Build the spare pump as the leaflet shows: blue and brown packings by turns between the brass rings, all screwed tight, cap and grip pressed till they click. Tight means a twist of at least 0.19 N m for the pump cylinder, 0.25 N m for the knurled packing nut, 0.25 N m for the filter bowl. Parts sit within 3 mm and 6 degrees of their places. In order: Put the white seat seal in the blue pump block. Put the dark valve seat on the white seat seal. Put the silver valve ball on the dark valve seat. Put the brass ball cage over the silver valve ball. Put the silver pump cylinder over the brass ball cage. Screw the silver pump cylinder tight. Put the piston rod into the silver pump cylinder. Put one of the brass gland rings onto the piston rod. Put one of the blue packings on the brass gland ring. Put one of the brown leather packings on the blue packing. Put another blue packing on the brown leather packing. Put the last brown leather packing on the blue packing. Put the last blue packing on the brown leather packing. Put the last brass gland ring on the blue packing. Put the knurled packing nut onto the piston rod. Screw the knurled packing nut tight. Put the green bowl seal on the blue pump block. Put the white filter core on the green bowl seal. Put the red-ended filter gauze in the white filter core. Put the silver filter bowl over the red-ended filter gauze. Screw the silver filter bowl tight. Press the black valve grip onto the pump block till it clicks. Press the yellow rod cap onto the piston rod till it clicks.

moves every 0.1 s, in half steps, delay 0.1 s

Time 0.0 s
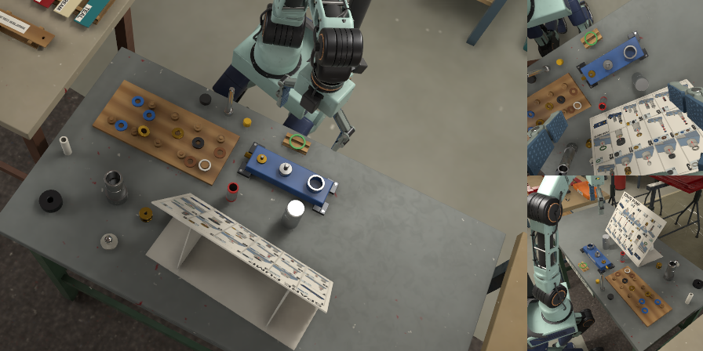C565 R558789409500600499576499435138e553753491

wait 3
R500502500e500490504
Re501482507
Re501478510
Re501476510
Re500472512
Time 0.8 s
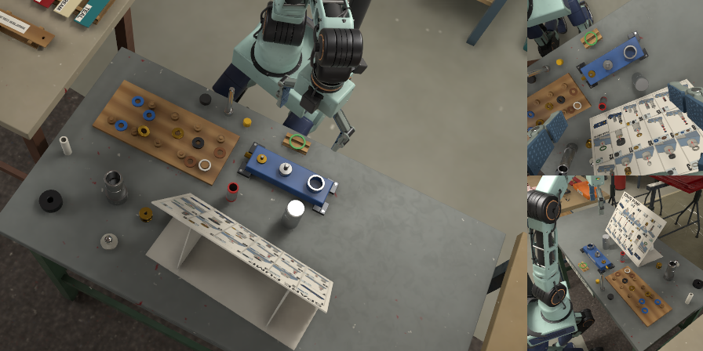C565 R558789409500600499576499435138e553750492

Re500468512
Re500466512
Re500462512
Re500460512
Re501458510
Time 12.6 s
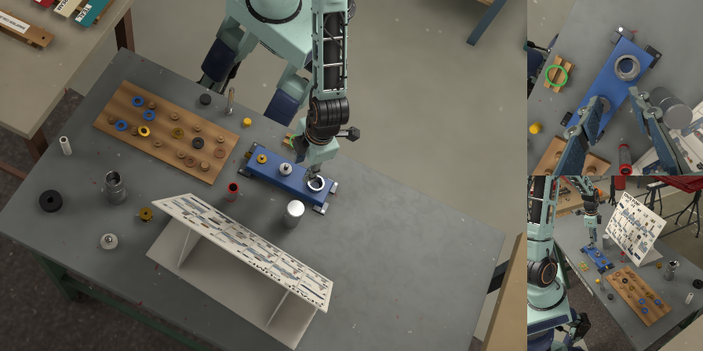C565 R563844411500600500540499409045e552715474

R401496538502470501500
R398502539502466501500
R401506538502464501500
R401510538502464501500
R401514538500466500500
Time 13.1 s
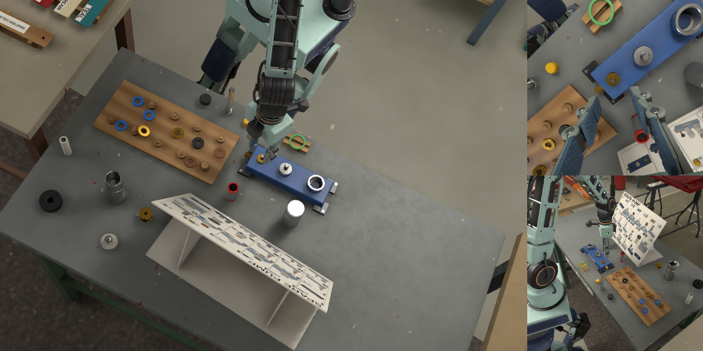C565 R536844421500600500567500425046e540710482

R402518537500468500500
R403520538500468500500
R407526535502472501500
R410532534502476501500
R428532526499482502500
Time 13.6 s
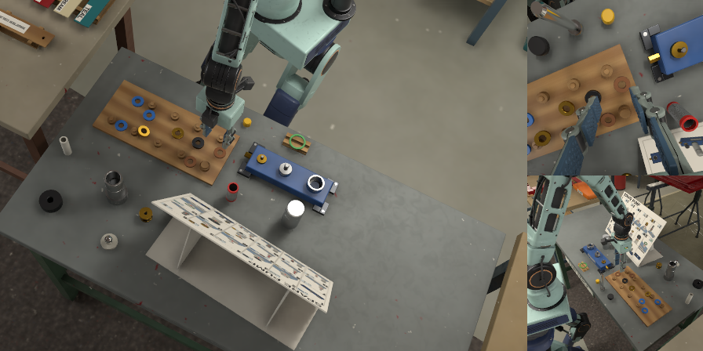C565 R509850431501600500585500447046e527711484

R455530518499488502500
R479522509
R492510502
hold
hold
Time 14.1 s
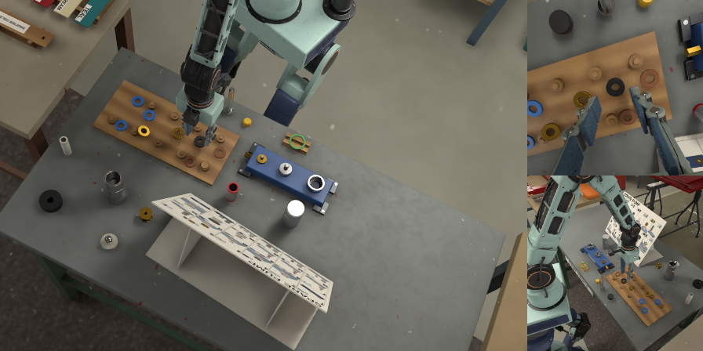C565 R500856435500600500589500454046e520714482

hold
hold
R505498503500520500500
R508496507500542500500
R509496508500562500500
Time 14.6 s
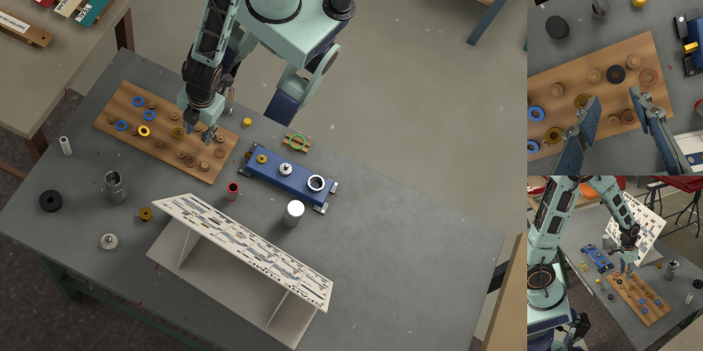C565 R500855435500600500583500445046e521714482

R511498509500574500500
R511500509502582501500
R511500509502582501500
R511500509500582500500
R510500510500578500500
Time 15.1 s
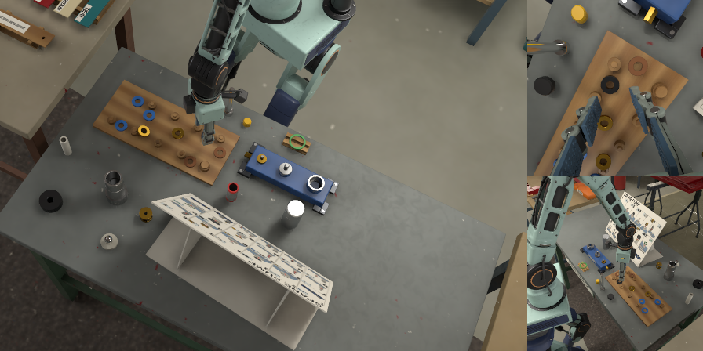C565 R503855438500600500526500404046e528712481

R510502510500568500500
R509504508502552501500
R505502503502528501500
hold
hold
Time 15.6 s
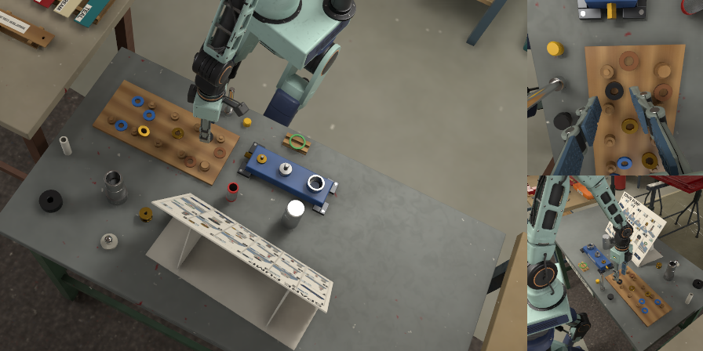C565 R505855439500600500479500402046e532712480

hold
R499512502
R499524502
R502534501
R502538501
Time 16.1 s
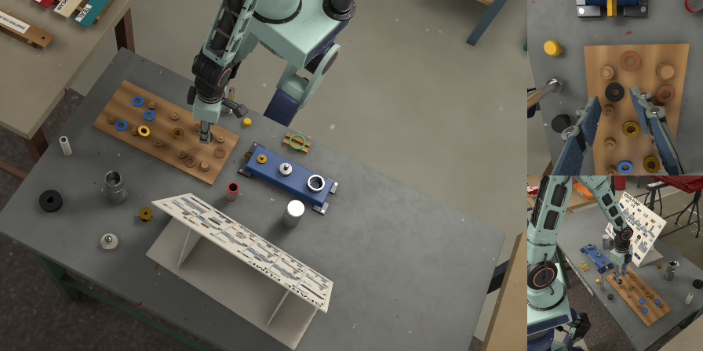C565 R505859440500600500480500402046e531713479

R500532500498500499500
R500520500
hold
R500502500
hold
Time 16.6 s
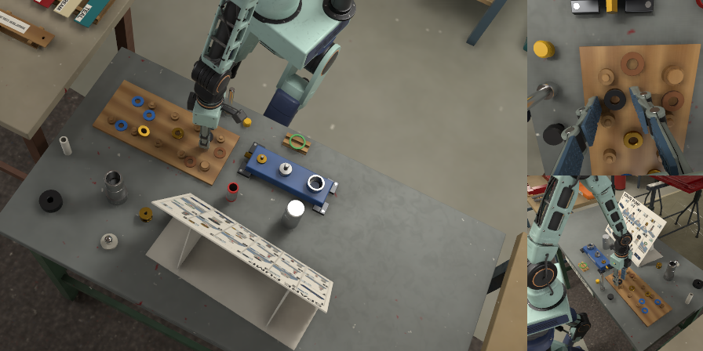C565 R505865440500600500480500402046e528716474

hold
R500500500500500500476
hold
hold
hold
hold
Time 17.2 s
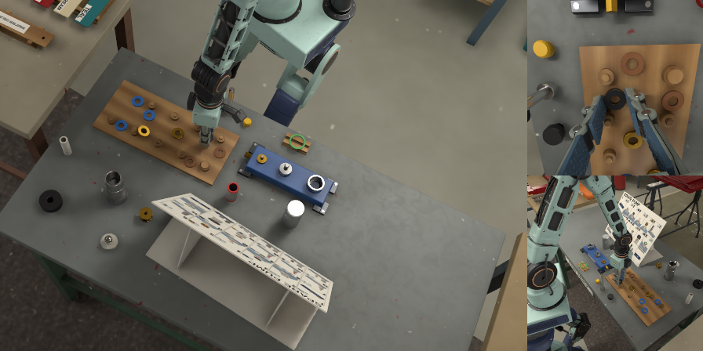C565 R505865440500600500480500402031e528716474

hold
R500496500
R500484500
R505466498500498500500
R524444490500494500500
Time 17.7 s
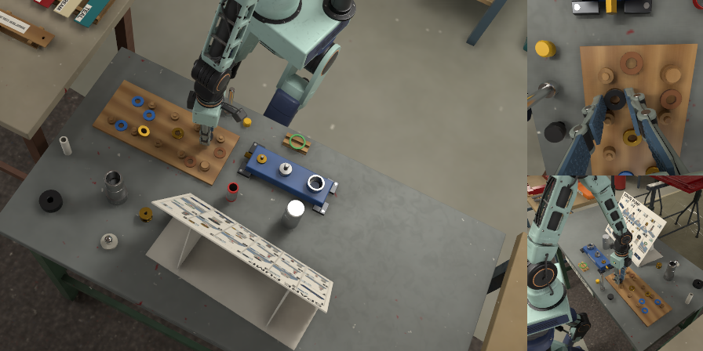C565 R505862440500600500480500402031e529716475

R546430480502490501500
R568436469502486501500
R583450459500484500500
R590466454501480498500
R593474453501478498500
